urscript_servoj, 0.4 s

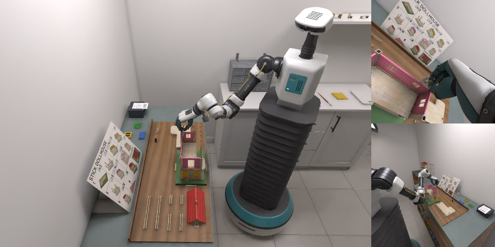R joints 25 23 101 -16 -103 43, 475 -457 264, -3 -13 -99, 54 -84 10, 0, tips 16 44 121, 22 59 123, 5 58 122, -12 67 122, -28 69 109. Torso joints 457. Base. Camera 1325 56 1119, -67 -39 -63, -51 86 0
servoj([0.4392, 0.3958, 1.7593, -0.2718, -1.7938, 0.7512])
rq_move(255)
set_thumb([0.016, 0.044, 0.121])
set_index([0.022, 0.059, 0.123])
set_middle([0.005, 0.058, 0.122])
set_ring([-0.012, 0.067, 0.122])
set_little([-0.028, 0.069, 0.109])
set_torso([0.457])
set_base([0.000, 0.000, 0.0000])

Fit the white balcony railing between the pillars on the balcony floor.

servoj([0.5582, 0.0775, 1.6524, -0.5849, -1.7613, 0.6376])
set_thumb([0.016, 0.051, 0.118])
set_index([0.021, 0.055, 0.121])
set_middle([0.005, 0.055, 0.120])
set_base([0.000, 0.000, -0.0001])
